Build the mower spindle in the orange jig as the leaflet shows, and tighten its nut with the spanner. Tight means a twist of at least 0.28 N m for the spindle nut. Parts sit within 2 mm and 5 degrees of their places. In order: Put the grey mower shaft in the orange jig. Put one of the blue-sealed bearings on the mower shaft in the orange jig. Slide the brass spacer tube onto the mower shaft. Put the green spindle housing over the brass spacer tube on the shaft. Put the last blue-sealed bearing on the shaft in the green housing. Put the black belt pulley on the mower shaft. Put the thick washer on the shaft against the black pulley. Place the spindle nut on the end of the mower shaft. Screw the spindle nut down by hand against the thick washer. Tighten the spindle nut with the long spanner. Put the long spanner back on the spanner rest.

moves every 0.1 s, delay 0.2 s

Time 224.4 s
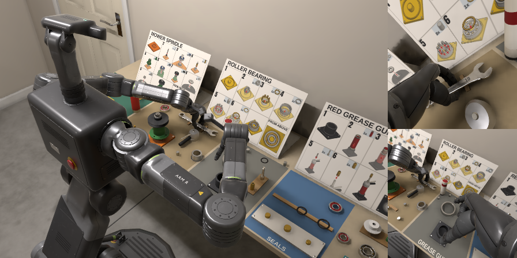C541 R525717468471594518553500585070t515489623i515605624m507543574r490540566l479539559e513671360 L502763556500600500435500424021t515471624i524435625m506435625r490460566l479461560e409707556

L499499500500501500500t500501500i500505500m500499500
Lt500496499i500501500m500503499
L499499500500501500500t500491497i499503498m500506498r500500498l500500498
Lt501486496i499504498m500507498r500500497l501500497
L499500500500501500500
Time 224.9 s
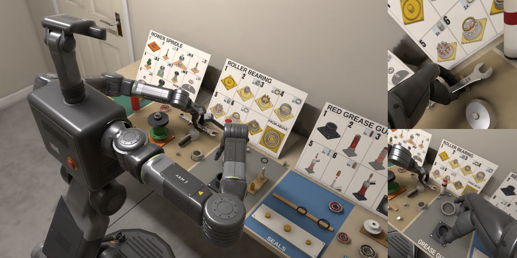C541 R525717468471594518553500585070t515489623i515605624m507543574r490540566l479539559e513671360 L503763556500600500434500425017t515470625i524438626m506437625r490460566l479461560e409707556

L499499500i499505499r500500497l501499497
Lm499506498r500500497
Ll500500498
Lt501489497r500500497l500500498
hold
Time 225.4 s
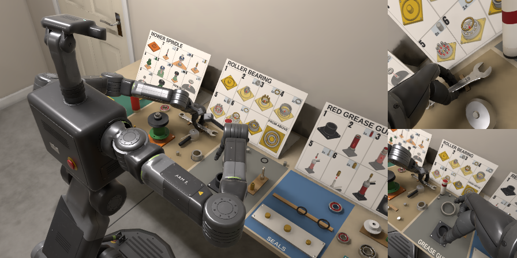C541 R525717468471594518553500585070t515489623i515605624m507543574r490540566l479539559e513671360 L502763556500600501433500426015t515469624i523438625m506438625r490460561l479460555e408707556

R498499501 Lt501486496i499507498m500507497r500499497l500499498
R497499504500501500500 L499498500t502479493i499510497m500511496l500499498
R496500509501502501500 L498495500t502477492i499511496m499511495
R494502516502503501500 L496489501500501500500m499512495r499499499l500499499
R491503523503505502500 L493483501i498511496l500499499
R487504531503507503500 L487476502500502500500
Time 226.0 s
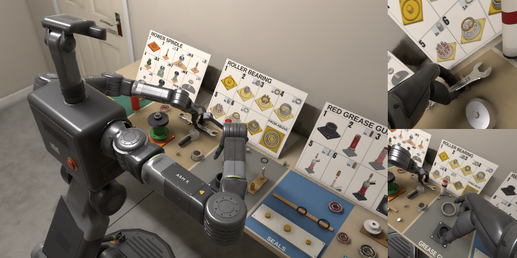C541 R524717469471594519554500584070t515489623i515605624m507543574r490540566l479539559e514671362 L502763556500600500433500426015t515468624i524438625m507438625r490459557l479459552e408707556

R485506538504509503500 L480471502500504500500r500499499
R481507544505511503500 L473465503500505500500
R478507547506512504500 L467463503499506500500e469482520
R475508547506513505500 L460463504499507500500e463480520
R471509544506513505500 L456463504500508500500e458480518
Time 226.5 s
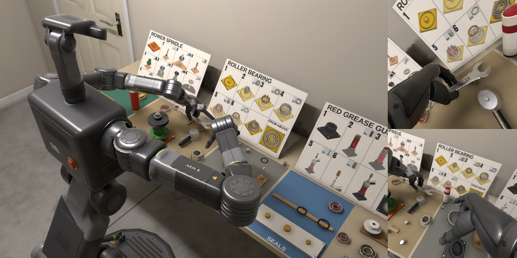C541 R517720490469590531567497575070t515489623i515605624m507543574r490540566l479539559e528671381 L493748557500600501428501430014t515468624i523439625m506439625r490458556l478458551e397700565

R466508539506513505500 L454464504500508500500e456480515
R461508533507513505500 L452466504500509500500
R456508527507513504500e507523558 L451470504499509501500
R454507521506513504500 L452475503499509501500
R461506513505510504500 L463485502500507500500
